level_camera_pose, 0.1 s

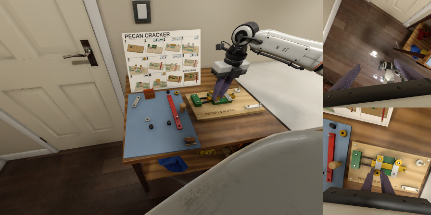R 266 373 439, 0 100 0, 97 0 24, 24. L -440 251 -12, 0 100 1, 66 0 75, 128. Base. Head -29 46. Camera 441, 0 72 70, 100 0 0
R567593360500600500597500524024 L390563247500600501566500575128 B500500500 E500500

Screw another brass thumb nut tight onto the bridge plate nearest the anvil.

R567594359500600500597500524010
